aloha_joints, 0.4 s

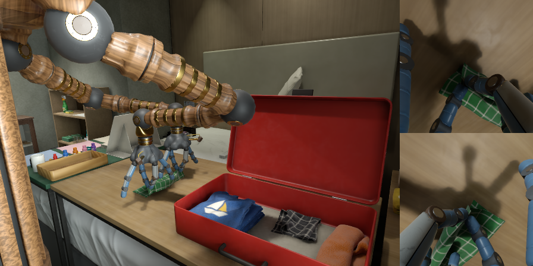R joints 24 66 -111 117 59 -85 18, 436 41 52, 0 0 -100, 15 99 0, 0, tips 0 -9 178, 116 0 177, 0 10 177, -116 0 177. L joints 33 66 -100 94 65 -83 152, 652 78 49, 0 0 -100, -5 -100 0, 0, tips 0 9 179, 123 0 175, 0 -10 179, -116 0 177. Torso joints 397. Base. Camera -184 -768 502, 75 63 -23, 64 -77 -4
[0.582, 1.146, -1.743, 1.647, 1.127, -1.450, 2.654, 0.00, 0.000, 0.009, 0.179, 0.123, 0.000, 0.175, 0.000, -0.010, 0.179, -0.116, 0.000, 0.177, 0.416, 1.149, -1.930, 2.048, 1.029, -1.476, 0.314, 0.00, 0.000, -0.009, 0.178, 0.116, 0.000, 0.177, 0.000, 0.010, 0.177, -0.116, 0.000, 0.177, 0.397, 0.000, 0.000, 0.000]

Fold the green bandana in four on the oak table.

[0.631, 1.138, -1.763, 1.660, 1.114, -1.436, 2.625, 0.00, 0.000, -0.006, 0.169, 0.129, 0.000, 0.171, 0.000, 0.013, 0.164, -0.115, 0.000, 0.177, 0.378, 1.125, -1.929, 2.003, 1.013, -1.467, 0.315, 0.00, 0.000, 0.003, 0.170, 0.116, 0.000, 0.177, 0.000, -0.008, 0.166, -0.116, 0.000, 0.177, 0.397, 0.000, 0.000, 0.000]
